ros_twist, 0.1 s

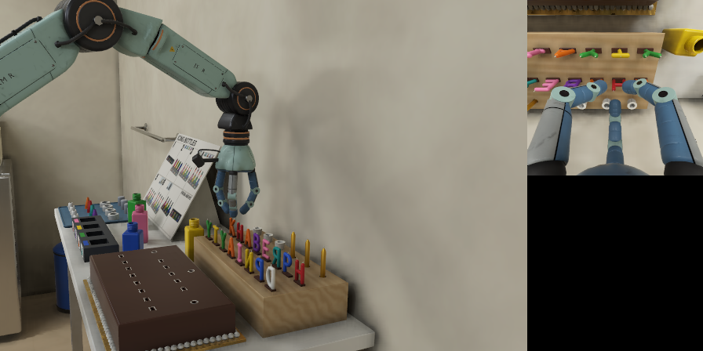R 597 119 157, -1 0 -100, 49 87 -1, 25, tips 0 -21 147, 17 10 146, -17 10 146. Base. Camera 175 -924 433, 42 89 -17, 91 -42 2

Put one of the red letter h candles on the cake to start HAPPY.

twist: {linear: {x: 0.025, y: 0.014, z: -0.036}, angular: {x: 0.00, y: 0.00, z: 0.00}}
gripper: {position: 0.026}
thumb: {thumb_x: 0.000, thumb_y: 0.000, thumb_z: 0.000}
index: {index_x: 0.000, index_y: 0.000, index_z: 0.000}
middle: {middle_x: 0.000, middle_y: 0.000, middle_z: 0.000}
cmd_vel: {linear: {x: 0.000, y: 0.000}, angular: {z: 0.00}}
